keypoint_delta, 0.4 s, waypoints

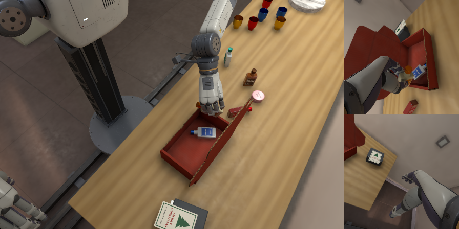R -316 509 86, 0 100 0, 76 0 -65, 96, tips 15 -12 123, 21 106 124, 4 106 125, -13 107 122, -28 104 102. L 135 683 429, 29 95 -4, 13 0 99, 16, tips 16 -29 125, 21 -60 126, 4 -60 126, -12 -55 122, -27 -55 110. Base. Camera 823, 0 86 51, 100 0 0

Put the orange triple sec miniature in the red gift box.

R500500500 L459517468545479452540479484t498468487i498521491m500509496r501505499l499499500 B500500500
